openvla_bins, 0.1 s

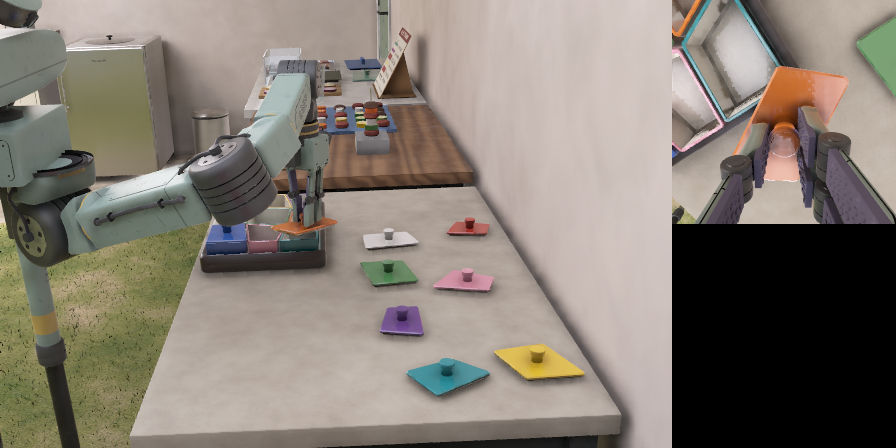R -57 -21 1406, 3 94 34, 85 16 -50, 20. Base. Camera 1409, -4 -94 -35

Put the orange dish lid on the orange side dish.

127 122 143 127 106 119 1 128 128 128
